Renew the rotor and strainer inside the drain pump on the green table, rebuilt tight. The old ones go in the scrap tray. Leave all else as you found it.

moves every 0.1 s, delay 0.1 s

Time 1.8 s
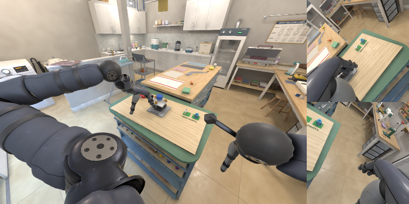C534 R569592295500600500581500559096t515488623i521606624m504606625r487607622l472604602e605535222 L487578348500600500419500441096t515512623i521394624m504394625r487393622l472396602e395539300 E554534

hold
R500497500 L500497500
R500490500e500491500 L500490500e500491500
R500482500e500482500 L500482500e500482500
R500478499e500478500 L500478499e500478500
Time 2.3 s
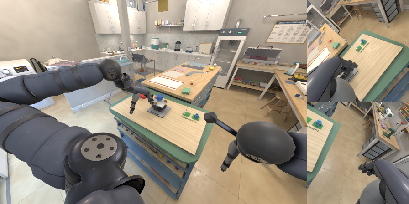C534 R569592295500600500581500559096t515488623i521606624m504606625r487607622l472604602e605535222 L487577348500600500419500441096t515512623i521394624m504394625r487393622l472396602e395539300 E554534

R500480499e500479500 L500479499e500479500
R500484500e500483501 L500484499e500482500
R500492500 L500493500e499490499
R500499500
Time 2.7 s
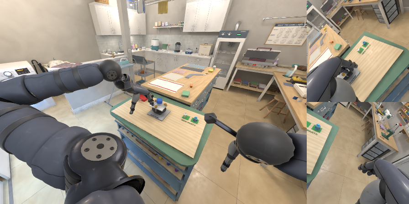C534 R569593295500600500581500559096t515488623i521606624m504606625r487607622l472604602e605535223 L487578348500600500419500441096t515512623i521394624m504394625r487393622l472396602e395539300 E554534

hold
hold
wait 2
B500500503
B501500508
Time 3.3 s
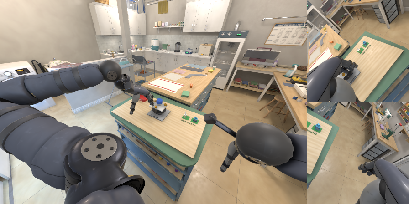C534 R569593295500600500581500559096t515488623i521606624m504606625r487607622l472604602e605535223 L487578348500600500419500441096t515512623i521394624m504394625r487393622l472396602e395539300 E554534

B502500515
B503500522
B504500529
R499500501 L499500500 B504500535
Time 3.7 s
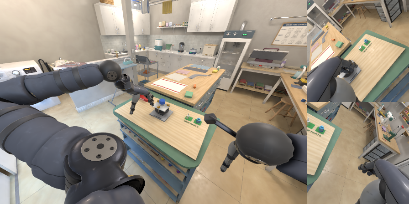C534 R569593295500600500581500559096t515488623i521606624m504606625r487607622l472604602e605535224 L487578348500600500419500441096t515512623i521394624m504394625r487393622l472396602e394539299 E554534

B505500540
B506500546
B506500551
B507500556
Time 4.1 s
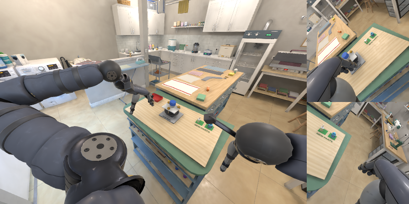C534 R569593295500600500581500559096t515488623i521606624m504606625r487607622l472604602e605535225 L487578348500600500419500441096t515512623i521394624m504394625r487393622l472396602e394539298 E554534

L499500500 B508500561
B508501565
B508501569
R499499500 B509501572
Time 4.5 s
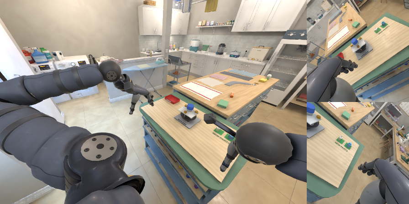C534 R569593295500600500581500559096t515488623i521606624m504606625r487607622l472604602e605535223 L486578348500600500419500441096t515512623i521394624m504394625r487393622l472396602e395539300 E554534

B510501575
B510501578
L500500500 B510501580
B510501582
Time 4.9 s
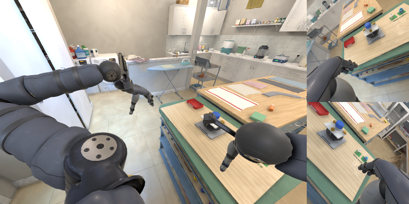C534 R569592295500600500581500559096t515488623i521606624m504606625r487607622l472604602e605535227 L486578348500600500419500441096t515512623i521394624m504394625r487393622l472396602e393539297 E554534

R499500500 B511501583
B511501584
B510501584
B510501583
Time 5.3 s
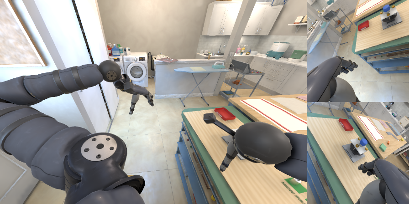C534 R569592295500600500581500559096t515488623i521606624m504606625r487607622l472604602e605535223 L486578348500600500419500441096t515512623i521394624m504394625r487393622l472396602e395539300 E554534

B510501582
B510501581
B510501579
B510501576
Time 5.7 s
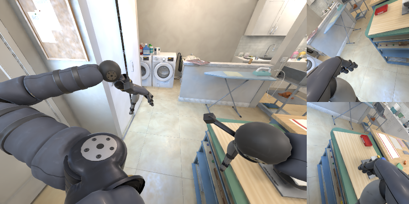C534 R569593295500600500581500559096t515488623i521606624m504606625r487607622l472604602e605535223 L486578348500600500419500441096t515512623i521394624m504394625r487393622l472396602e395539300 E554534

B509501573
B509501570
B508501567
B508501563
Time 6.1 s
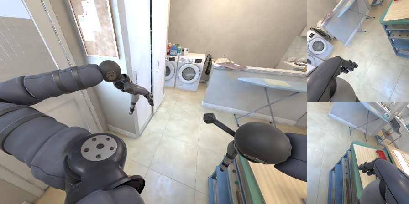C534 R569593295500600500581500559096t515488623i521606624m504606625r487607622l472604602e605535226 L486578348500600500419500441096t515512623i521394624m504394625r487393622l472396602e393539297 E554534

B507501558
B507501553
R501500499 B506501547
B505501542
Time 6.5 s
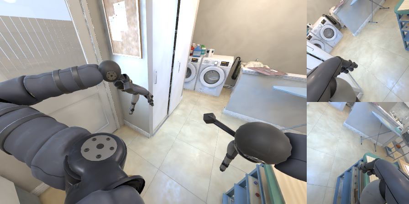C534 R569593295500600500581500559096t515488623i521606624m504606625r487607622l472604602e605535225 L486578348500600500419500441096t515512623i521394624m504394625r487393622l472396602e394539298 E554534

B504501536
L501499499 B504501531
B503501525
R501500499 L501500500 B502500518
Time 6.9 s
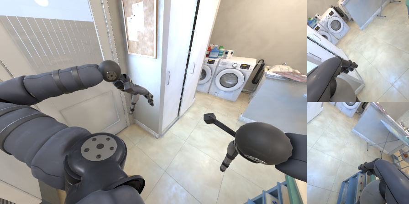C534 R569593295500600500581500559096t515488623i521606624m504606625r487607622l472604602e605535224 L487578348500600500419500441096t515512623i521394624m504394625r487393622l472396602e395539299 E554534

L501500500 B501500512
hold
B504500502
B512500500
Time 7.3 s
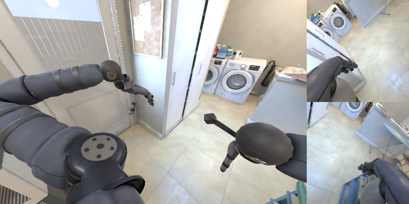C534 R569593295500600500581500559096t515488623i521606624m504606625r487607622l472604602e606535223 L487578348500600500419500441096t515512623i521394624m504394625r487393622l472396602e395539300 E554534

B523500499
B533500497
B542500496
B550500497
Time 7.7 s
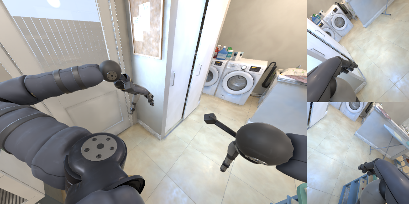C534 R569592295500600501581500559096t515488623i521606624m504606625r487607622l472604602e606536223 L487577348500600500419500441096t515512623i521394624m504394625r487393622l472396602e396539301 E554534

B557500497
L501500500 B562500498
B565500498
B566500498
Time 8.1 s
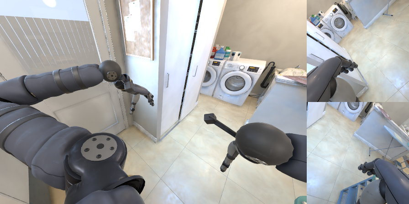C534 R569592295500600500581500559096t515488623i521606624m504606625r487607622l472604602e609535225 L487578348500600500419500441096t515512623i521394624m504394625r487393622l472396602e398539303 E554534

B567500498
B565500499
B562500499
B557499499
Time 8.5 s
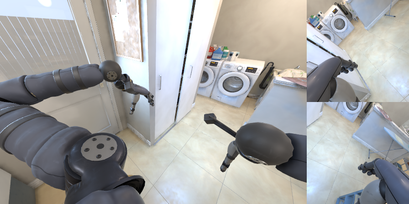C534 R569593295500600500581500559096t515488623i521606624m504606625r487607622l472604602e605535222 L487578348500600500419500441096t515512623i521394624m504394625r487393622l472396602e395539300 E554534

B551499499
B543500501
B535500502
B525500500
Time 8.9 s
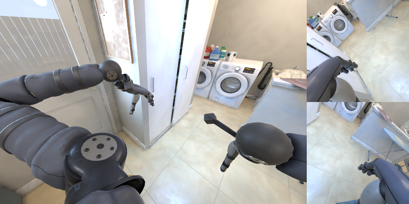C534 R569593295499600500581500559096t515488623i521606624m504606625r487607622l472604602e606535223 L487578348499600500419499441096t515512623i521394624m504394625r487393622l472396602e395539301 E554534

B514499499
B505499499
B500500497
B499500492
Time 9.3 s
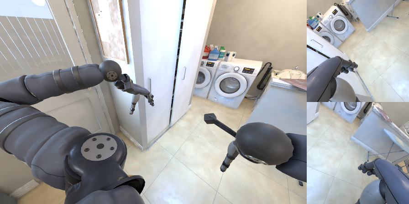C534 R569593295500600500581500559096t515488623i521606624m504606625r487607622l472604602e605535222 L487578348500600500419500441096t515512623i521394624m504394625r487393622l472396602e395539300 E554534

B500499485
B500500478
R503501500 B500500471
L502500500 B500500465
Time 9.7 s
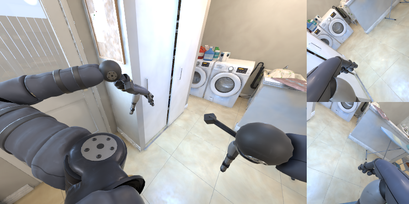C534 R569593295500600500581500559096t515488623i521606624m504606625r487607622l472604602e605535221 L487578348500600500419500441096t515512623i521394624m504394625r487393622l472396602e396539301 E554534

B500500459
B500500453
B500500448
R501500500 L501500500 B500500443
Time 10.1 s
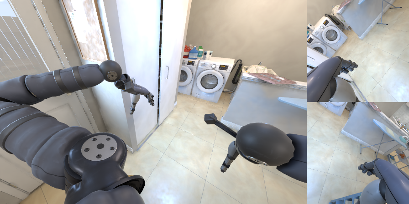C534 R569593295500600500581500559096t515488623i521606624m504606625r487607622l472604602e606535220 L487578348500600500419500441096t515512623i521394624m504394625r487393622l472396602e397539302 E554534

B500500439
L501499499 B501500434
B501500431
R501500499 L501500499 B500500427
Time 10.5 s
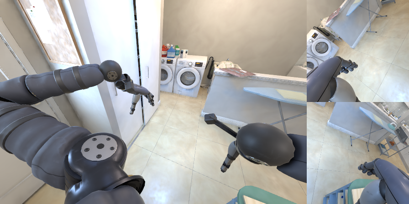C534 R569593295500600500581500559096t515488623i521606624m504606625r487607622l472604602e606535222 L487578348500600500419500441096t515512623i521394624m504394625r487393622l472396602e395539300 E554534

B499500424
B500500422
B500500420
B500500418
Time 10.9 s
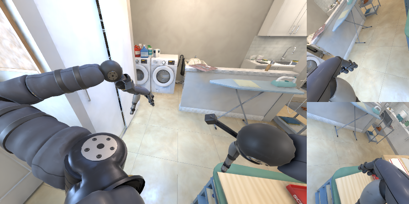C534 R569593295500600500581500559096t515488623i521606624m504606625r487607622l472604602e606535218 L487578348500600500419500441096t515512623i521394624m504394625r487393622l472396602e398539304 E554534

B500500416
B500500416
B500500415
B500500416
